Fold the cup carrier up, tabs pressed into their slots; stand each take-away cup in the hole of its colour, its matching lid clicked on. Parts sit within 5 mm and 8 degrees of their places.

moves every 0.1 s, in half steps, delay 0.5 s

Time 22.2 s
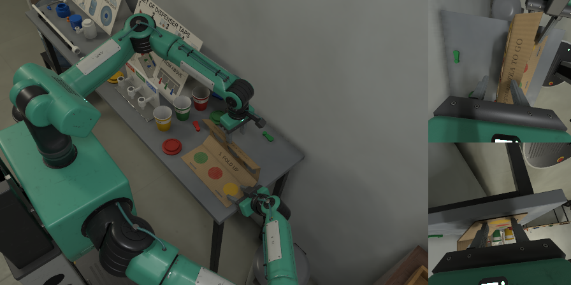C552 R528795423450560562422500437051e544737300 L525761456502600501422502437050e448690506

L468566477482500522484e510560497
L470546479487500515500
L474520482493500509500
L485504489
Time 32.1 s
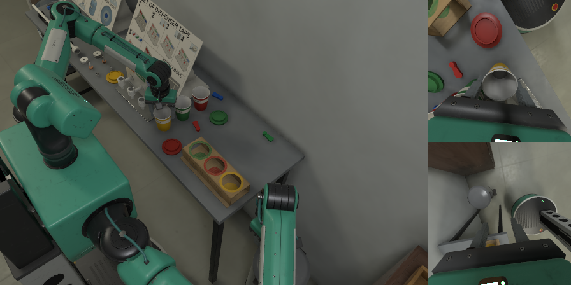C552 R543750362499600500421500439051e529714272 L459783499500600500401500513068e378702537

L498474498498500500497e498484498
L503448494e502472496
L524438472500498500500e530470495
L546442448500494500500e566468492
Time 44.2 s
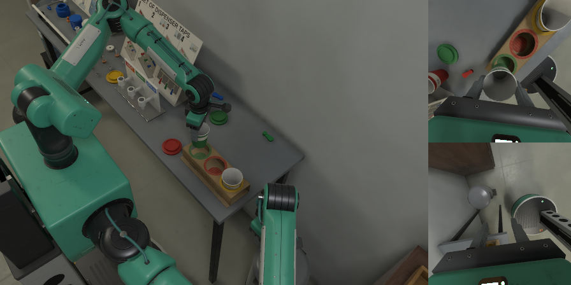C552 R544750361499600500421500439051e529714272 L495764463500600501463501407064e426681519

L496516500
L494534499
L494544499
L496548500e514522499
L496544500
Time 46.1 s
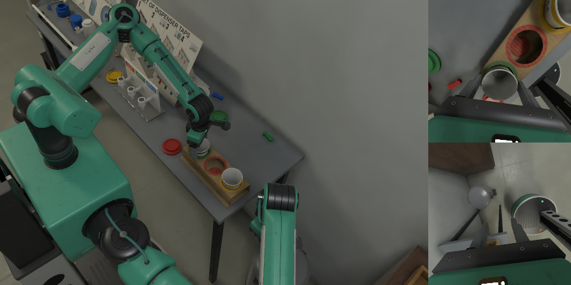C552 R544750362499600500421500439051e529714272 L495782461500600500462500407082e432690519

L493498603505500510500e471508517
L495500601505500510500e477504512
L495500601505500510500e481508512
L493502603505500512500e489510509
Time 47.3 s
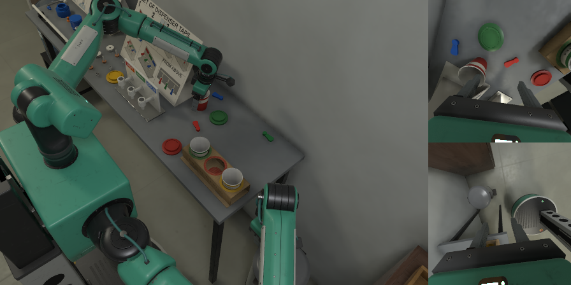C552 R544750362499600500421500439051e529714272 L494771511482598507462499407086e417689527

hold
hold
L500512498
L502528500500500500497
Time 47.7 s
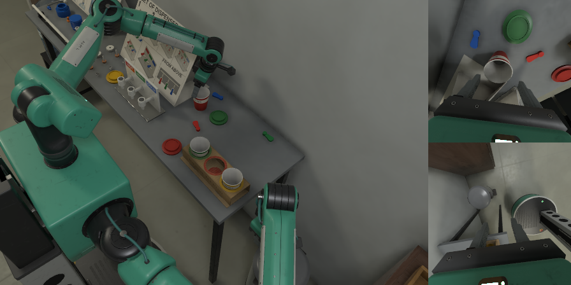C552 R544750362499600500421500439051e528714272 L493772528476597509462500407086e417690527

L502536500
L500536500
L498532500
L498528500
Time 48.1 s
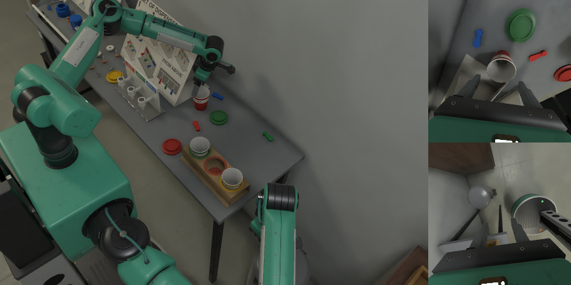C552 R543750362499600500421500439051e528714272 L493772529476597510462500407086e417690527

L498516498
L498504498500500500497
hold
L496498500500500500497
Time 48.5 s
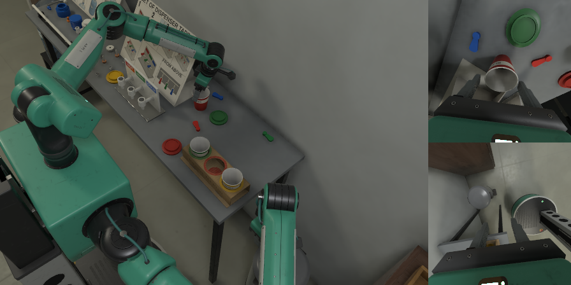C552 R544750362499600500421500439051e529714272 L494780529476597510462500407086e419694527

hold
L498498500500500500497
L498498500
L498498500500500500497
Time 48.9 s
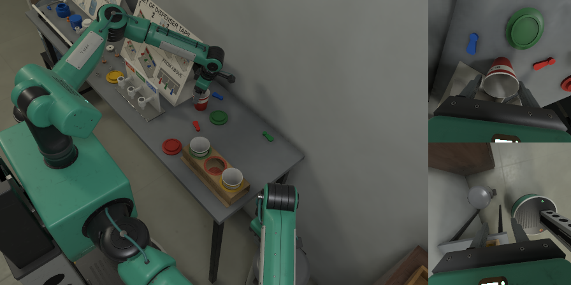C552 R543750362499600500421500439051e528714272 L494783528476597510462500407080e419697527

hold
L498498500500500500497
hold
L496498500500500498497
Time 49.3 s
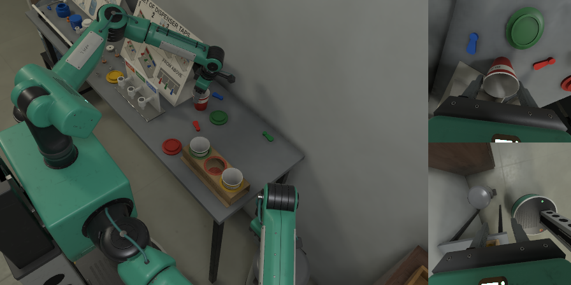C552 R543750362499600500421500439051e528714272 L494783528476597510462500407074e419697527

hold
hold
L498498500500500500497
hold
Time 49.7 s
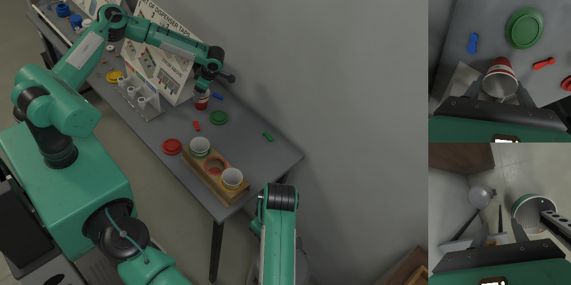C552 R543750362499600500421500439051e528714272 L494783528475596510462500407069e419697527

L498496498
L498476498e504486496
L499452494500500500497e499474494
L503436466e505466490
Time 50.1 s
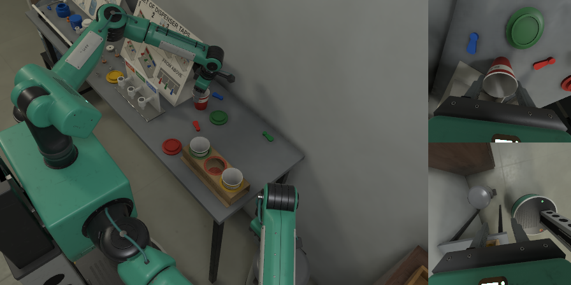C552 R543750362499600500421500439051e528714272 L494783528476597510462500407067e419697527

L508438435e513466485
L513444415e522468480
L514456406e528472477
L514462404
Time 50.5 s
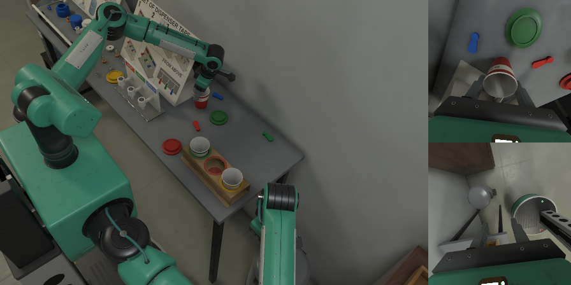C552 R544750362499600500421500439051e528714272 L494779528476597510462500407066e419695527

L516462402
L515462400500500500500
L515462400e541474464
L515466400e543474460
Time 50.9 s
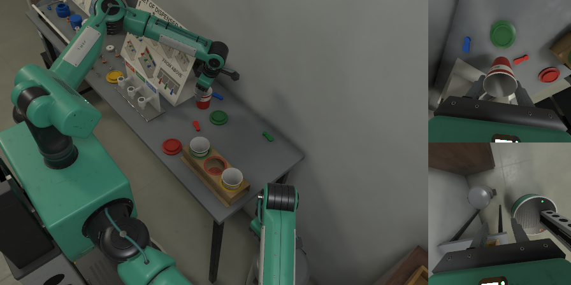C552 R543750361499600500421500439051e528714272 L496767514476597510462500407065e420687524

L515474400e545482460
L515484398e549490458
L515492396e552494453
L517496396e556498449
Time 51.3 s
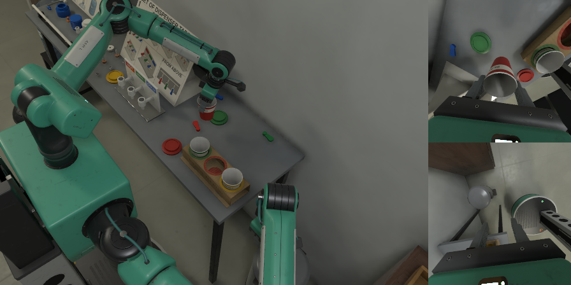C552 R544750362499600500421500439051e529714272 L500759492476596510462501407065e427682519

L515502398e556502447
L514522406e554512451
L511540423e549522458
L506546455
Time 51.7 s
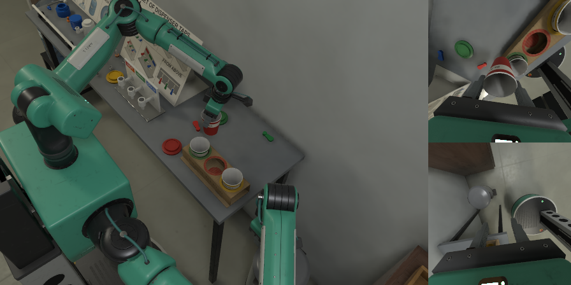C552 R543750362499600500421500439051e529714272 L504754467476596510462501407065e440677507

L500544482
L498526496
hold
L496498500
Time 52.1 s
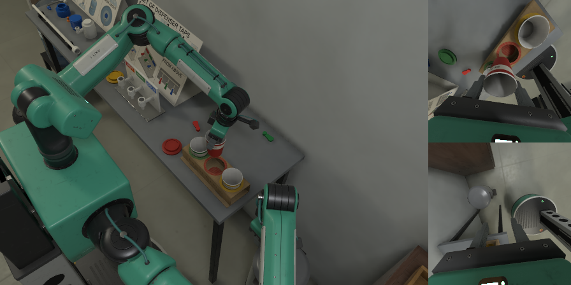C552 R544750361499600500421500439051e529714272 L508757448476596510462500407065e448677498

hold
hold
hold
hold
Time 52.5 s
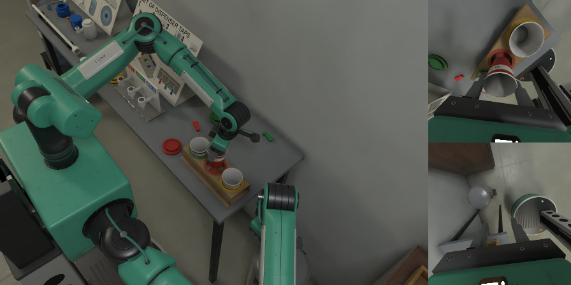C552 R544750362499600500421500439051e529714272 L508765444476596510462500407065e453682495

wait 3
L496516500
L498534500
L498544500
L498546500e514524495
L496546500e512522495
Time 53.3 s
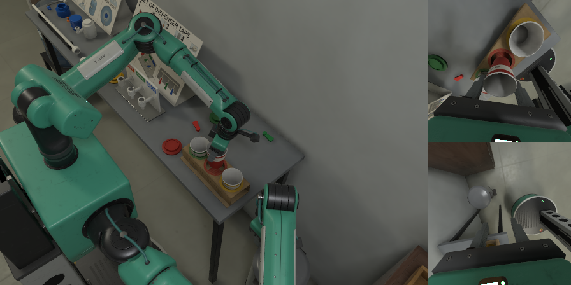C552 R544750362499600500421500439051e529714272 L508765444476596510462500407065e453682495

L498540500
L498530502
L498518502500500500517
L498506500
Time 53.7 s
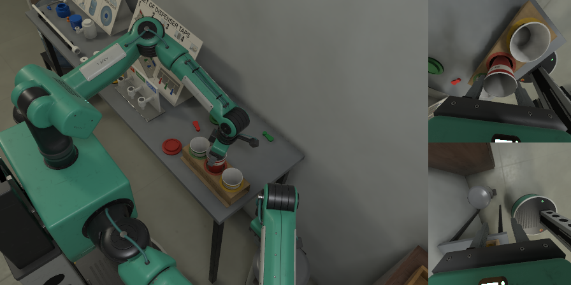C552 R544750362499600500421500439051e529714272 L508772444476596510462500407065e455686495

hold
hold
hold
hold
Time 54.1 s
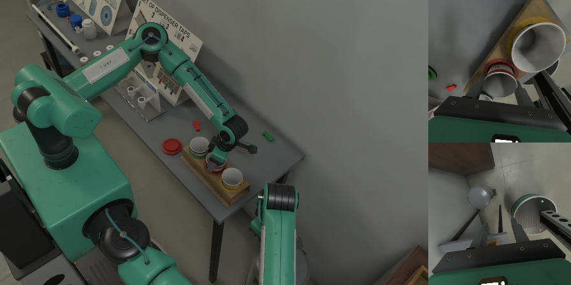C552 R544750362499600500421500439051e529714272 L508781444475596510462500407066e456690495

L498474500
L494450505500500498500
L476436522e468460523
L456436544500500498497e449456541
L443448561498500496500e433462556
L434462572498500496497e421474565
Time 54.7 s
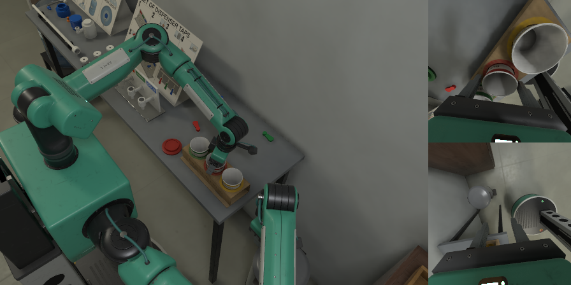C552 R544750362499600500421500439051e529714272 L508781444475596510462500407082e457691495

L428470576498500496500e415478564
L430472576498500496500e411482560
L430472576500500496500e407488556
L428472576500500496496e404492550
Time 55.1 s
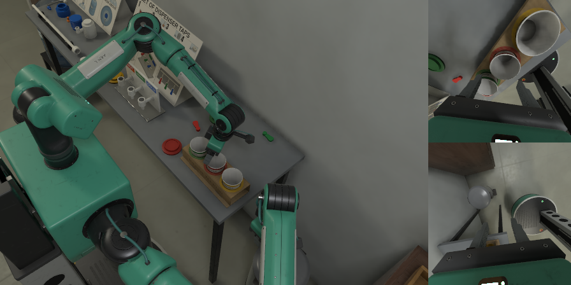C552 R544750361499600501421500439051e529714272 L504769449477597510462501407079e450683500

L428470576e399492545
L430472576498500498500e397498541
L430472574498500496500e395504535
L430472576500500496496e392506529
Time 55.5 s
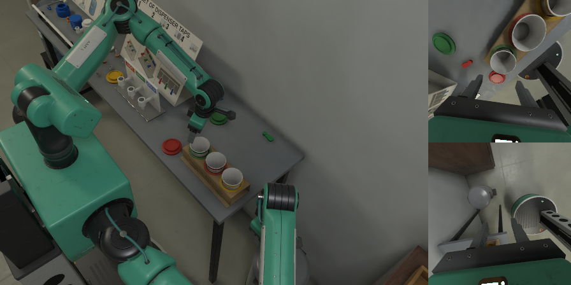C552 R544750362499600500421500439051e529714272 L490762465481598508462500407076e430677514

L428478576500500496500e392514525
L428484578498498496500e391522521
L427492579498498496500e393528515
L427496579500500496500
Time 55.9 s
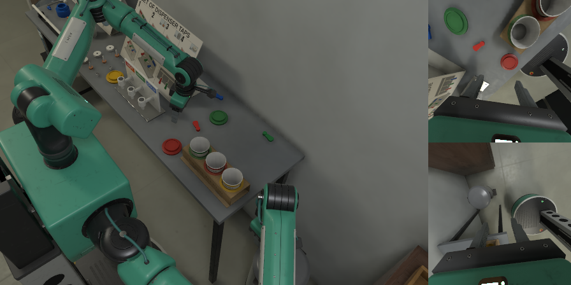C552 R543750362499600500421500439051e529714272 L475756482483598507462500407072e408676525

L428498578500500496500
L428498578500500496500
L428500578500500498500e407540492
L428500576500500498500e415540487
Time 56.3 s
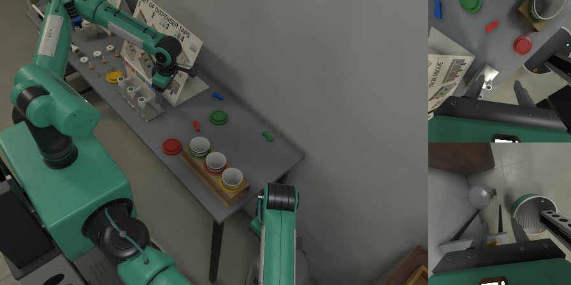C552 R543750362499600501421500439051e529714272 L460751499487599505463500407068e383679531

L428498576500500496500e414542483
L428498578500500496500
L428498578498500496500
L428498578498500496500
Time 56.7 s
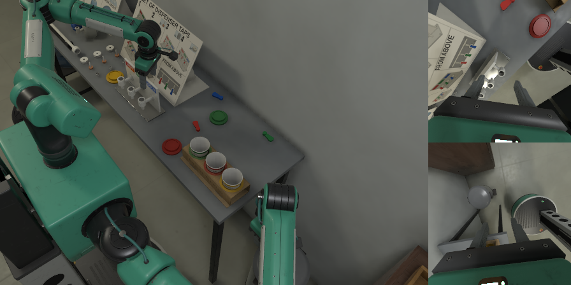C552 R543750362499600500421500439051e529714272 L445751516491599504463500407068e359688532

L428498576500500496500
L428498576500500496500
L430498576500500496500
L430504576500500496500
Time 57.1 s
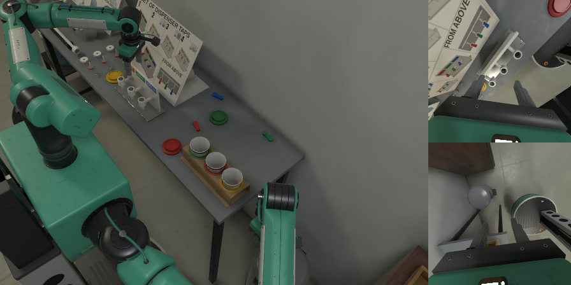C552 R543750362499600500421500439051e529714272 L430751534494600503462500407068e340697529

L438524570
L449548557500500498500
L469576533
L487596511
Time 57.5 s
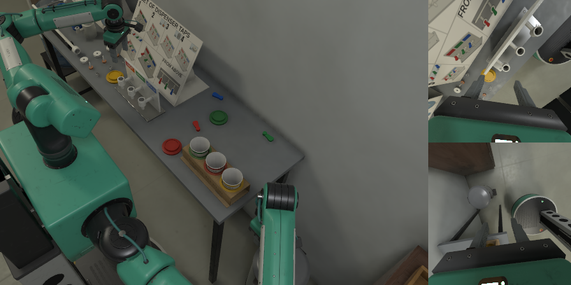C552 R543750362499600500421500439051e529714272 L414751551497600501462500407068e327708524

L498602502
L502596498
L502576498
L500550498
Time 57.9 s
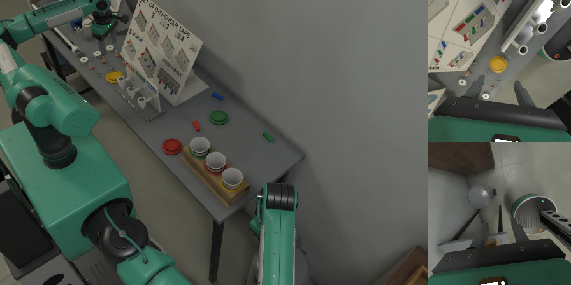C552 R543750362499600500421500439051e529714272 L401757566500600500462500407068e321713520

L500524498
hold
hold
L498498498
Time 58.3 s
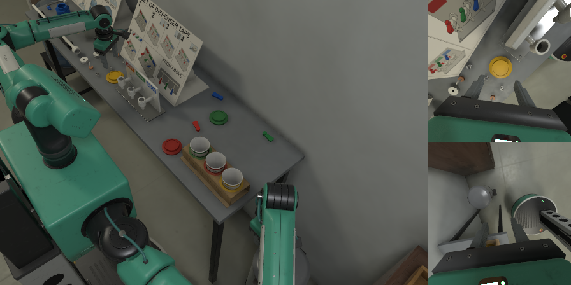C552 R543750362499600500421500439051e529714272 L399778568500600500462500407068e320715520

hold
hold
hold
hold
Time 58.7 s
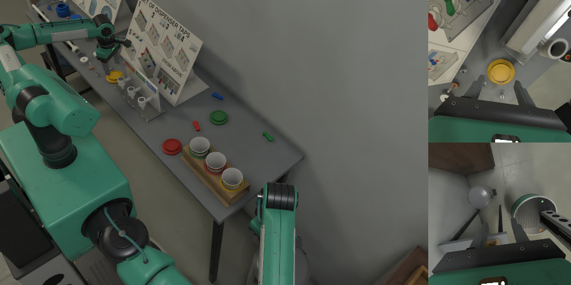C552 R543750362499600500421500439051e529714272 L400786568500600500462500407068e321715520

L502498496
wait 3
L502516496
L505536494500500500496
L503542494
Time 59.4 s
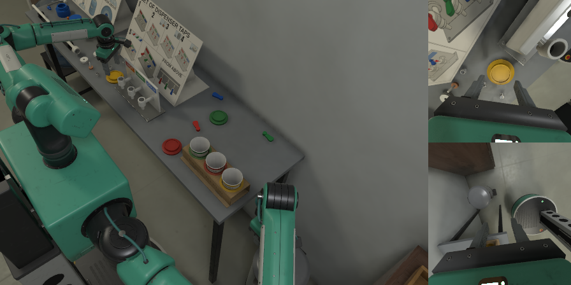C552 R543750362499600500421500439051e529714272 L400786568500600500462500407068e321715520

L502536496
L500520498
hold
hold
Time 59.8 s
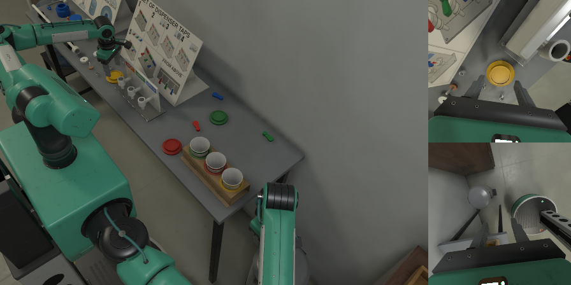C552 R543750362499600500421500439051e529714272 L400788567500600500462500407065e321715521

L498498498500500500491
hold
hold
L500498500
